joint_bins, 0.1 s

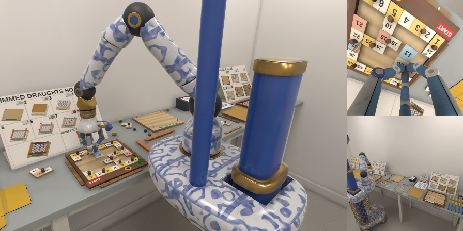R joints -44 34 -8 110 6 36 -56, 407 266 77, 1 -1 -100, 2 100 -1, 7, tips 0 -10 145, 11 6 145, -10 6 146. Torso joints 552. Base. Camera -388 562 542, 68 -64 -36, -67 -74 3

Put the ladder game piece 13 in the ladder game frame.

123 132 129 127 127 125 131 0 128 128 128 128 128 128 128 128 128 128 128 128 128
